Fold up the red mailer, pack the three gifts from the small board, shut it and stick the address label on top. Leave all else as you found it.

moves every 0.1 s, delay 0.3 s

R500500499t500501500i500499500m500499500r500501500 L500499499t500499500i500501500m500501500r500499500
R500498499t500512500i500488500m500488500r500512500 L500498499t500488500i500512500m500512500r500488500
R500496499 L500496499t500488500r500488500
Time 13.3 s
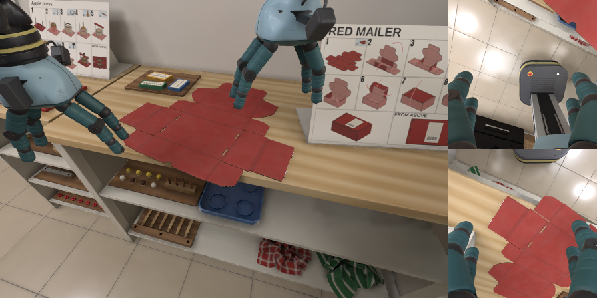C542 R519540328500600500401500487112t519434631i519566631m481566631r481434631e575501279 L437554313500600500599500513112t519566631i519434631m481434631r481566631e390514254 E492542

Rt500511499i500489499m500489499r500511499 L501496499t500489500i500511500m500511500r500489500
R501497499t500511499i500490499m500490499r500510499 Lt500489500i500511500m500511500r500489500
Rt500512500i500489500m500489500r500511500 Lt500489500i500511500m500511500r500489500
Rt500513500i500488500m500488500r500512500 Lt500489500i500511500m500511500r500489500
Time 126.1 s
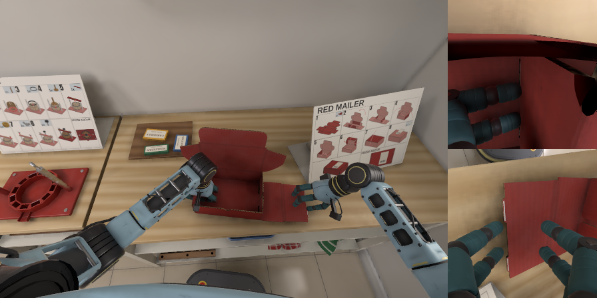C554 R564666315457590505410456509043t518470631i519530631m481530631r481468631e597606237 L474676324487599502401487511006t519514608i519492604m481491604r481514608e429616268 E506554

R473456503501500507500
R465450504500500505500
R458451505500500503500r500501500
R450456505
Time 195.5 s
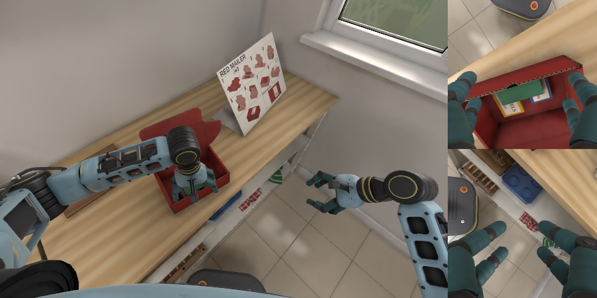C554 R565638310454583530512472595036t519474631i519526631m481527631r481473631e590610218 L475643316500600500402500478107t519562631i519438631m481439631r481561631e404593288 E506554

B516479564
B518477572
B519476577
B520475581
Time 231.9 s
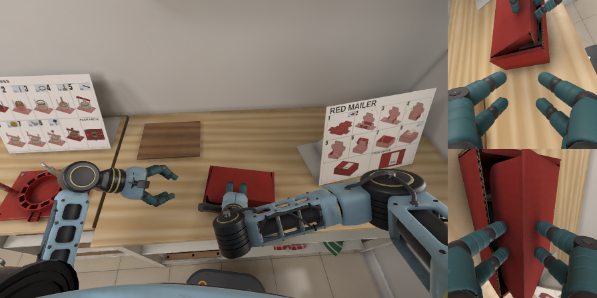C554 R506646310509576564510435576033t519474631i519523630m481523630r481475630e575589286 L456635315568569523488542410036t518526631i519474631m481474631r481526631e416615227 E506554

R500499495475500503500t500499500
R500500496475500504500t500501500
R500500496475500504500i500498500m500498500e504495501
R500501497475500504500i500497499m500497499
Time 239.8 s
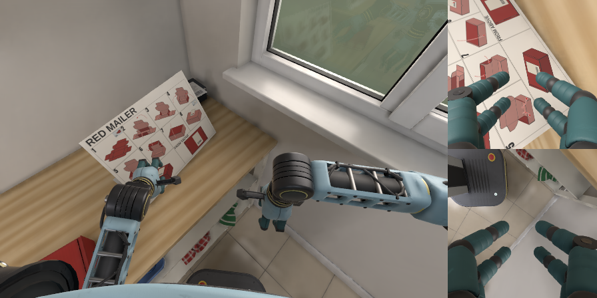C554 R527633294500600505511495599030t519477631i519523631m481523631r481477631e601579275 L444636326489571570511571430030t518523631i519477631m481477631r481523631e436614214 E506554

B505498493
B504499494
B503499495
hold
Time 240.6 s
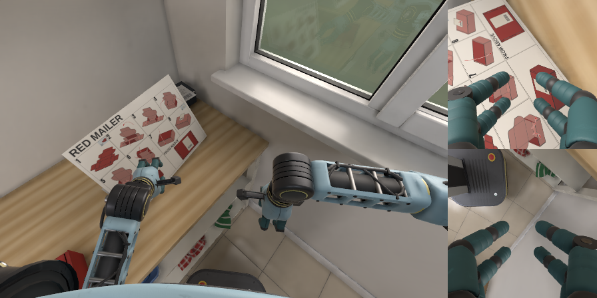C554 R527633294500600505511495599030t519477631i519523631m481523631r481477631e601579275 L443636326489571570511571430030t518523631i519477631m481477631r481523631e436614214 E506554

B501500498
B502500497
B502499497
B502499497
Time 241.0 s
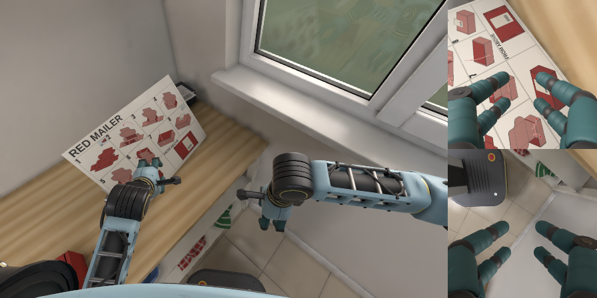C554 R527633294500600505511495599030t519477631i519523631m481523631r481477631e601579275 L444636326489571570511571430030t518523631i519477631m481477631r481523631e436614214 E506554

B503499497
B503499496
B503499495
B504499495
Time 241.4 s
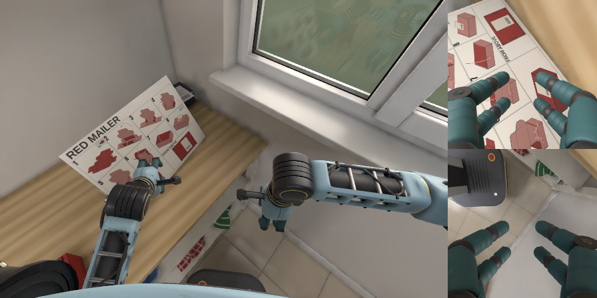C554 R527633294500600505511495599030t519477631i519523631m481523631r481477631e601579275 L444636326489571570511571430030t518523631i519477631m481477631r481523631e436614214 E506554

B504499495
B504499495
B504499494
B505498494
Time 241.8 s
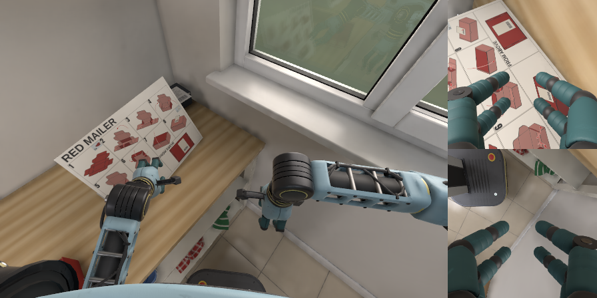C554 R527633294500600505511495599030t519477631i519523631m481523631r481477631e601579275 L443636326489571570511571430030t518523631i519477631m481477631r481523631e436614214 E506554

B505498493
B505498493
B505499493
B505499493
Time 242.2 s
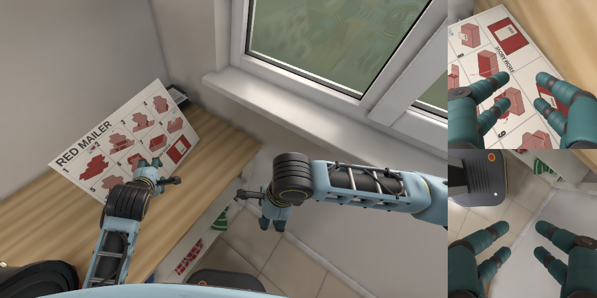C554 R527633294500600505511495599030t519477631i519523631m481523631r481477631e601579275 L444636326489571570511571430030t518523631i519477631m481477631r481523631e436614214 E506554

B505498493
B505498493
B506498493
B506498492
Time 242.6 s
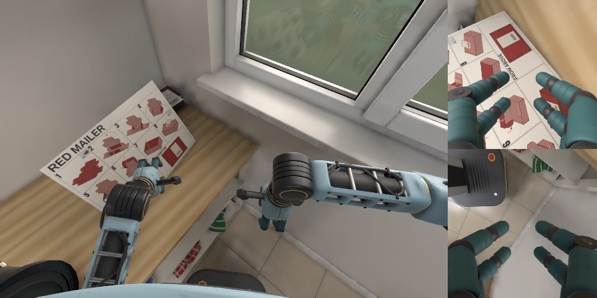C554 R527633294500600505511495599030t519477631i519523631m481523631r481477631e601579275 L443636326489571570511571430030t518523631i519477631m481477631r481523631e436614214 E506554

B506498492
B505499493
B505499493
B505498493
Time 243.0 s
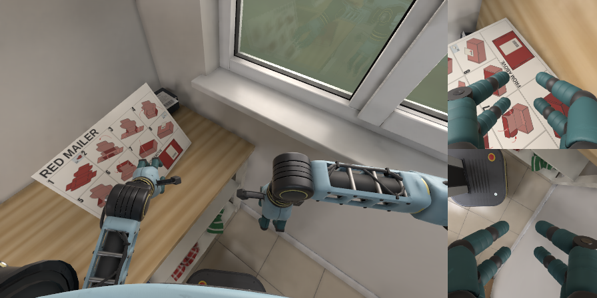C554 R527633294500600505511495599030t519477631i519523631m481523631r481477631e601579275 L443636326489571570511571430030t518523631i519477631m481477631r481523631e436614214 E506554

B506498493
B505498493
B505498493
B505498493
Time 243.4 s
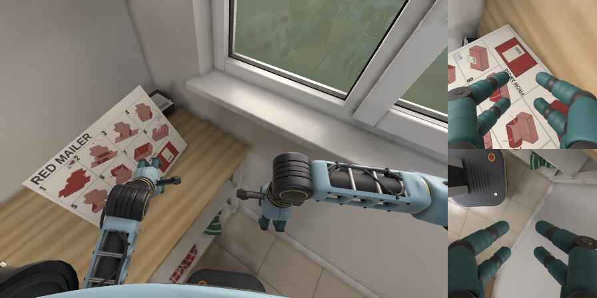C554 R527633294500600505511495599030t519477631i519523631m481523631r481477631e601579275 L444636326489571570511571430030t518523631i519477631m481477631r481523631e436614214 E506554

B505499494
B504499494
B504499494
B504499494
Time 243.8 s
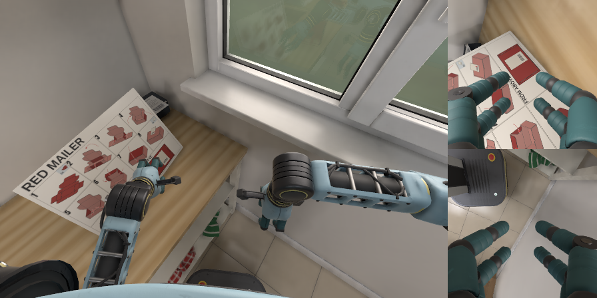C554 R527633294500600505511495599030t519477631i519523631m481523631r481477631e601579275 L443636326489571570511571430030t518523631i519477631m481477631r481523631e436614214 E506554

B504499495
B503499496
B503499496
B503499496
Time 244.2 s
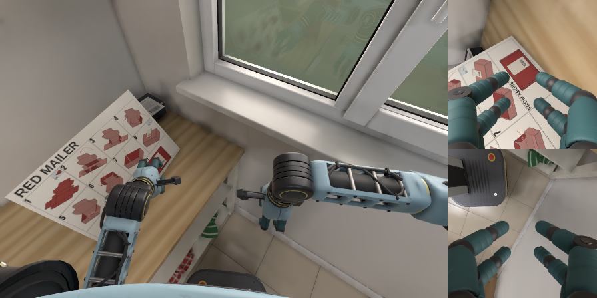C554 R527633294500600505511495599030t519477631i519523631m481523631r481477631e601579275 L443636326489571570511571430030t518523631i519477631m481477631r481523631e436614214 E506554

B503499497
B502499497
hold
B501500498
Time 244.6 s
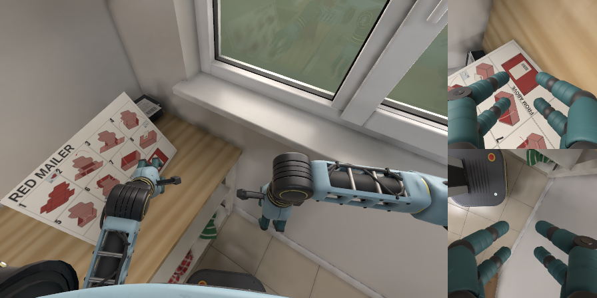C554 R527633294500600505511495599030t519477631i519523631m481523631r481477631e601579275 L443636326489571570511571430030t518523631i519477631m481477631r481523631e436614214 E506554

hold
B501500499
B502499498
B508497489
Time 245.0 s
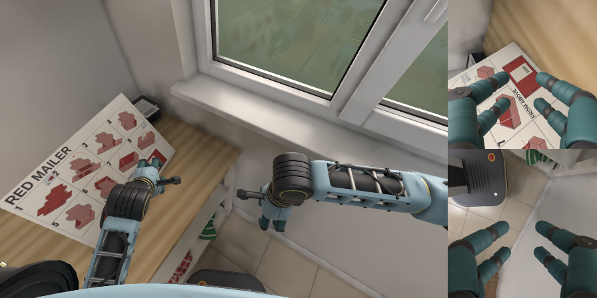C554 R527633294500600505511495599030t519477631i519523631m481523631r481477631e601579275 L443636326489571570511571430030t518523631i519477631m481477631r481523631e436614214 E506554

B520493473
B533488455
B543485442
B546484438
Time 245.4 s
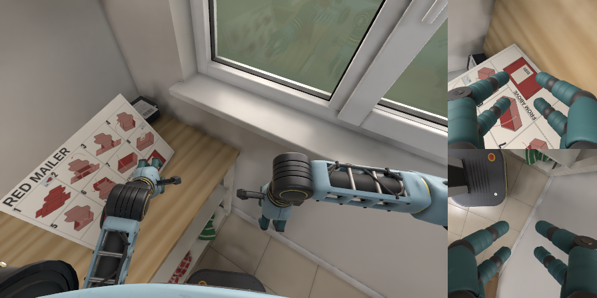C554 R527633295501600505511495599030t519477631i519523631m481523631r481477631e602579276 L444636326489571570511571430030t518523631i519477631m481477631r481523631e436614215 E506554

B542485443
B533488455
B519493473
hold
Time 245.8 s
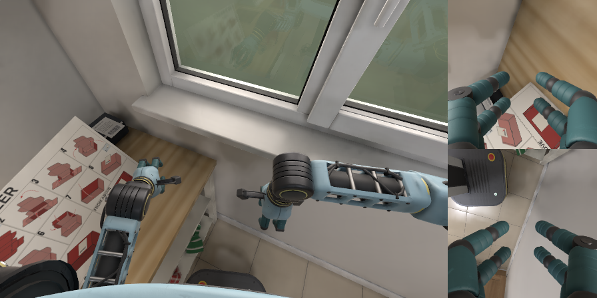C554 R527633294500600505511495599030t519477631i519523631m481523631r481477631e601579275 L444636326489571570511570430030t518523631i519477631m481477631r481523631e436614214 E506554

hold
hold
hold
hold
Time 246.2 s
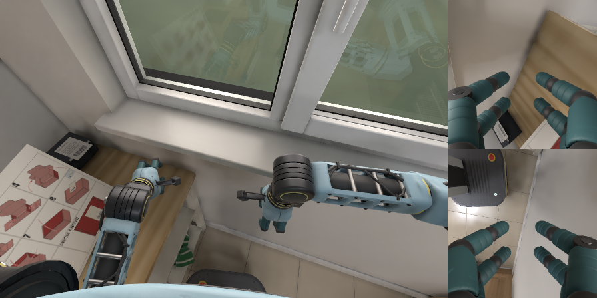C554 R526633293500600505511495599030t519477631i519523631m481523631r481477631e600579273 L443636325489571570511570430030t518523631i519477631m481477631r481523631e434614212 E506554

hold
hold
hold
hold
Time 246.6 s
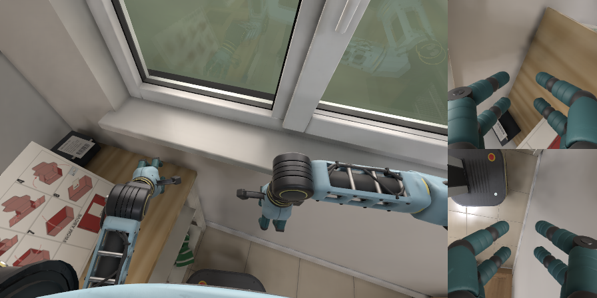C554 R527633294500600505511495599030t519477631i519523631m481523631r481477631e601579275 L444636326489571570511570430030t518523631i519477631m481477631r481523631e436614214 E506554

hold
hold
E502500
E519497
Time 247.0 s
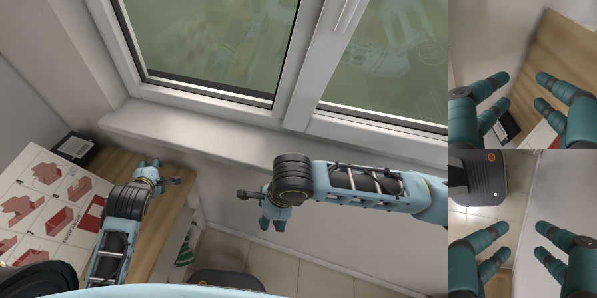C554 R527633294500600505511495599030t519477631i519523631m481523631r481477631e601579275 L444636326489571570511571430030t518523631i519477631m481477631r481523631e436614214 E506554

E548491
E580484
E599480
E596480
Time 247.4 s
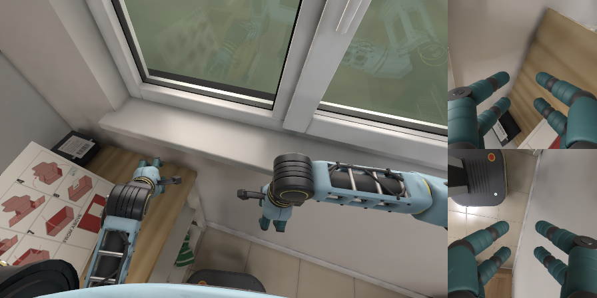C554 R528633294500600505512495599030t519477631i519523631m481523631r481477631e602579273 L445636327490571570510571430030t518523631i519477631m481477631r481523631e435614215 E507554

E572485
hold
hold
hold
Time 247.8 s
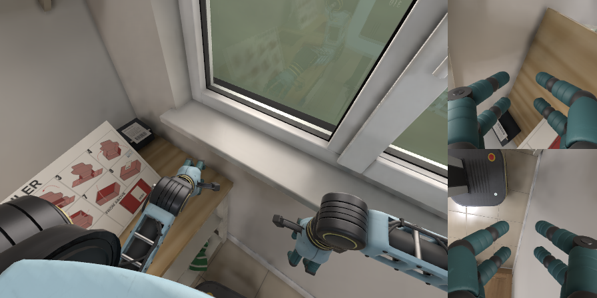C550 R547635279502600505545495589030t519477631i519523631m481523631r481477631e609580234 L480637338515571569485571431030t518523631i519477631m481477631r481523631e433616236 E527550

hold
hold
hold
L498500501501499500500
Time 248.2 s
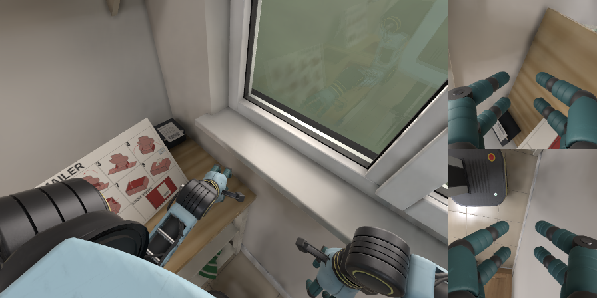C548 R553635271503600504558495582030t519477631i519523631m481523631r481477631e608581218 L495638339524571566475571434030t518523631i519477631m481477631r481523631e434616245 E535548

L492503507504493500500
L485506515507487500500
L480509521511482500500
L477510524512479501500
L476510526513478501500
L476510526513478501500e521503499
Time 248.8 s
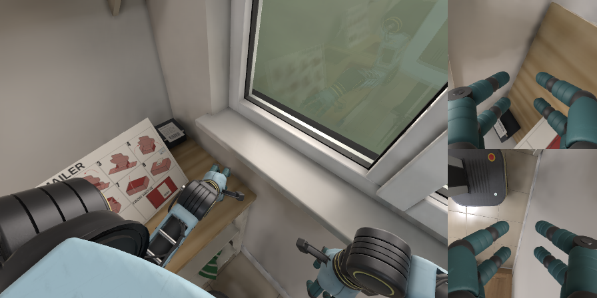C548 R553635270503600504558495582030t519477631i519523631m481523631r481477631e608581217 L494639341521569569479572434030t518523631i519477631m481477631r481523631e436616244 E535548

L476510526513478501500e516505507
L476511526513478501500e516506511
L476511527514478501500e515508516
L476511527514478501500e513509521
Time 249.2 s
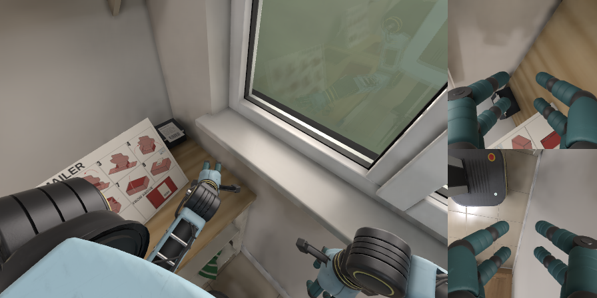C548 R553635271503600504558495582030t519477631i519523631m481523631r481477631e608581218 L487642349504560580492580441030t518523631i519477631m481477631r481523631e442616241 E535548

L476511527514478500500e515509524
L475510528513478500500e518509527
L474510533512478501500e520509532
L474509538511479501500
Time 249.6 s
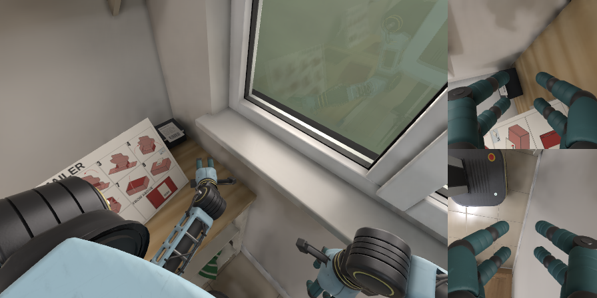C548 R553635270503600504558495582030t519477631i519523631m481523631r481477631e608581217 L479645358484548586504588452030t518523631i519477631m481477631r481523631e447618246 E535548

L473509542509482502500
L474508544507484502500
L474507545505486502500
L475507545504487502500
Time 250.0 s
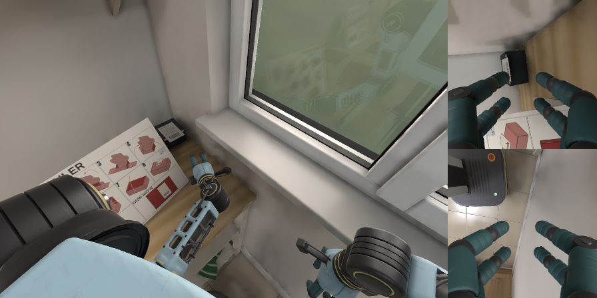C548 R553635270503600504558495582030t519477631i519523631m481523631r481477631e608581217 L471648367464537586513593466030t518523631i519477631m481477631r481523631e452621255 E535548

L475506546504488502500
L476506544504489502500
L481504532503492501500
hold
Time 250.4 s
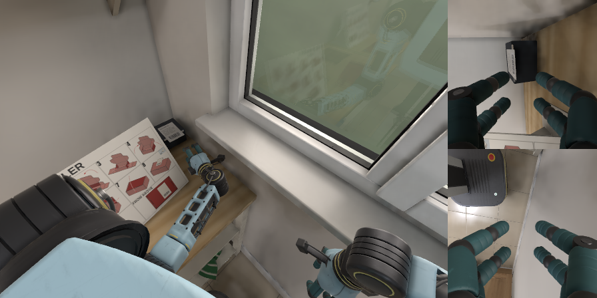C548 R553635270503600504558495582030t519477631i519523631m481523631r481477631e608581217 L463651381449530581516595475030t518523631i519477631m481477631r481523631e457622269 E535548

L494500507
hold
hold
hold
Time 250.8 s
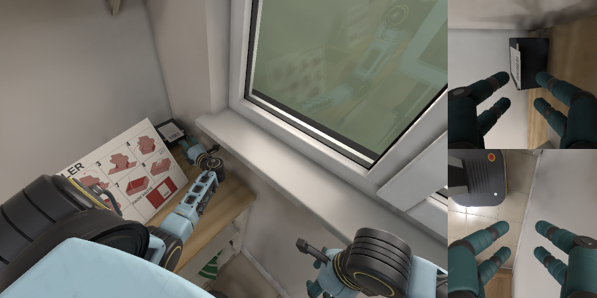C548 R553635270503600504558495582030t519477631i519523631m481523631r481477631e608581217 L457653392441526576516597480030t518523631i519477631m481477631r481523631e459621281 E535548

hold
L500499499
L495502506500499500500
L485506518500497500500
L479509527
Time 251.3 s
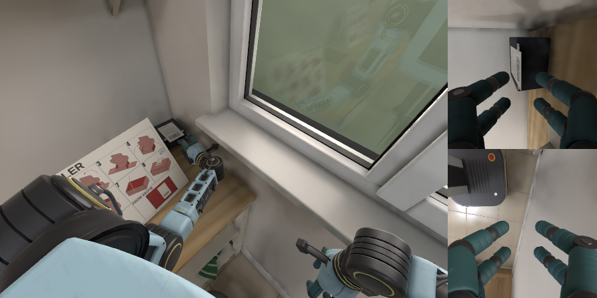C548 R553635270503600504558495582030t519477631i519523631m481523631r481477631e608581217 L456653393441526576516597480030t518523631i519477631m481477631r481523631e459621282 E535548

L479507527500497500500
L482505522
L484502517
L486501514
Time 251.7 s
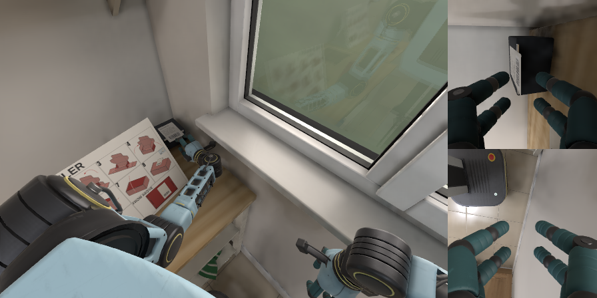C548 R553635270503600504558495582030t519477631i519523631m481523631r481477631e608581217 L453654398439525575516597480030t518523631i519477631m481477631r481523631e459620287 E535548

L486500514
L489500512
hold
L496500503
